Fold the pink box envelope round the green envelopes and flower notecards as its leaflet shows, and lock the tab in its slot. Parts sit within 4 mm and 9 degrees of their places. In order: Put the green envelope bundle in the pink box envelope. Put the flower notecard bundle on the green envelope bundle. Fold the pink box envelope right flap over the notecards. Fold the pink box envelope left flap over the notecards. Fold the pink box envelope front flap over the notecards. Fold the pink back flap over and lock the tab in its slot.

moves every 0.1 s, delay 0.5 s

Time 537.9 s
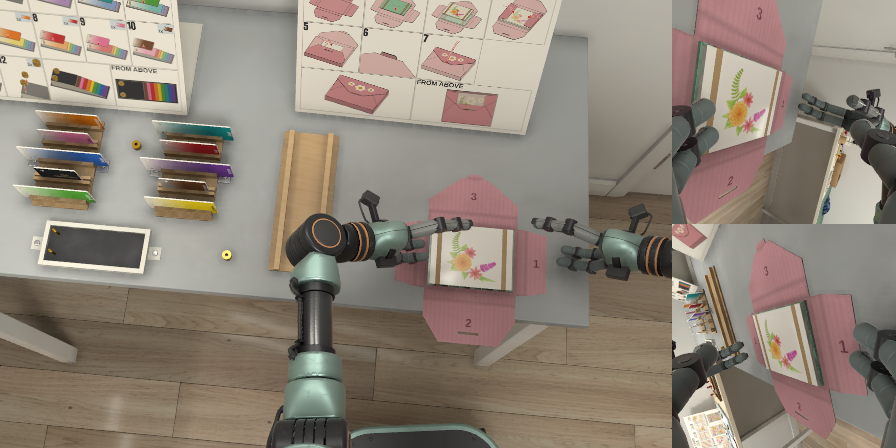C572 R590806341426559532554581477101t500440645i512559646m488558647e629745246 L544801340586548519547412510101t500560645i512442647m488442647e493746254

R500501499
Rm500501500 L500501499500500500500
Li500497500m500497500
hold
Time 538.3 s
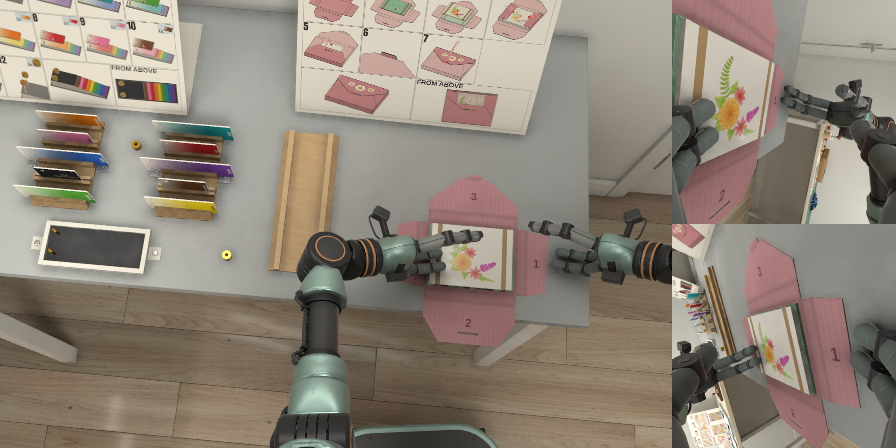C572 R590810341425557533553582478101t500440645i512559646m488558647e628746248 L549806337590538520537407508101t500560645i512442647m488442647e494746255

R499500499i500502500m500503499 Li500496499m500496499
R497500500
R495500500m500504499
R495500500i500503500 Li500495499m500495499
R495500499
R496500499i500503500 Li500495499m500495499
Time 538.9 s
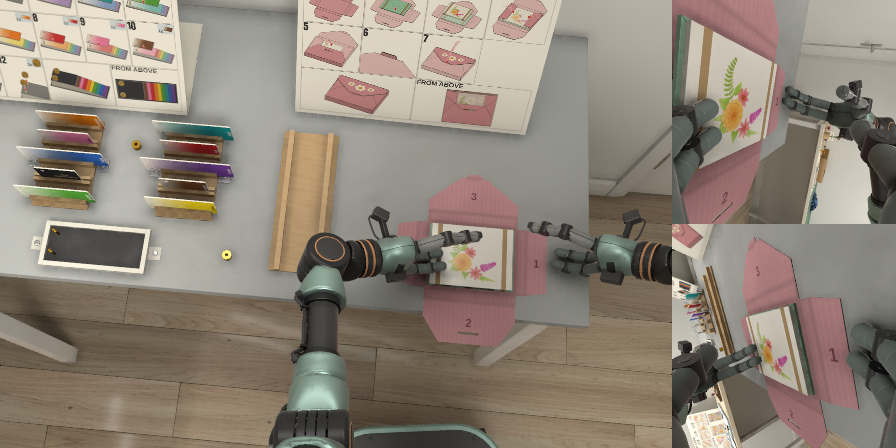C572 R590810341425557533553582478099t500440645i512557647m488557647e628746248 L549807337590538520537407508099t500560646i512444647m488444647e494745257

R496499499m500503500 Li500494499m500494499
R497497499
R497495499
R497492499i500500499 L499501498i500494499m500494499
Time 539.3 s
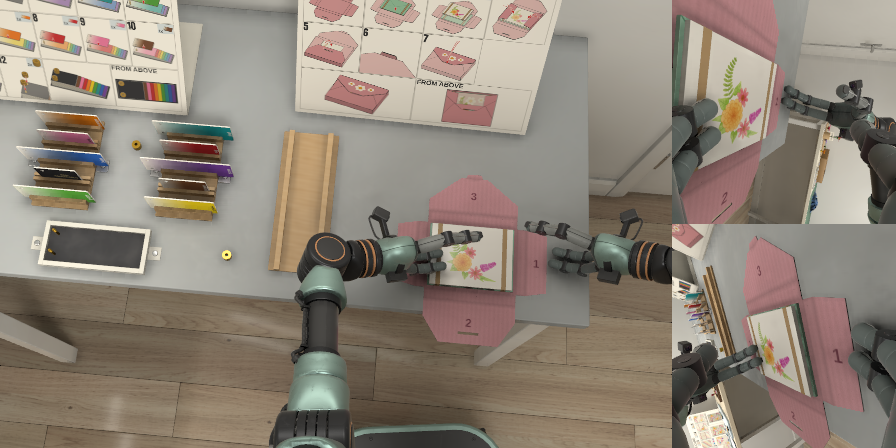C572 R589810341425557533553582478100t500440645i512558647m488558646e627746248 L549807337590538520537407508099t500560646i512443647m488443647e494745257

R497490499i500499500
R497489499m500498501 Li500493499m500493499
R496489499i500499500m500497501
R495489500m500496501
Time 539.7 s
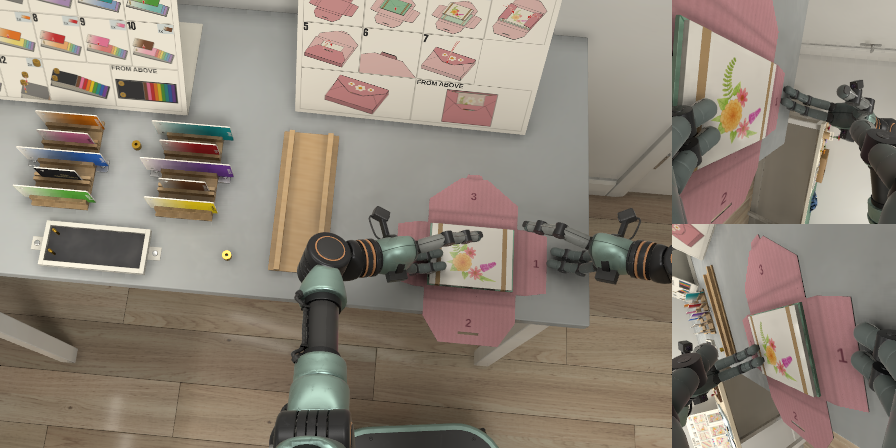C572 R588810341425558533553582478102t500440645i512560647m488560646e626746248 L549807338590538520537407508100t500560646i512443647m488443647e494745257

R493488500m500495501
R491488500
R491489500
R490490501
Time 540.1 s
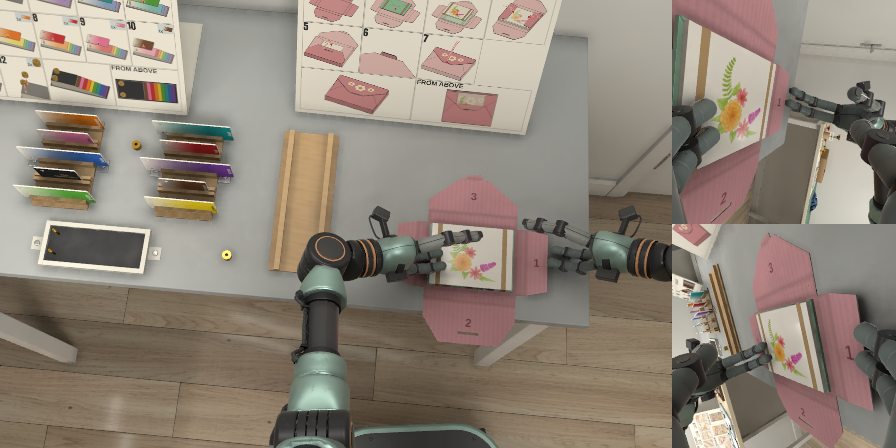C572 R587806341425557533553582478103t500440645i512559647m488563646e627746247 L549806337590538520537407508100t500560645i512442647m488442647e494745256

R490492501 Li500493499m500493499
R492495500
hold
R499499499
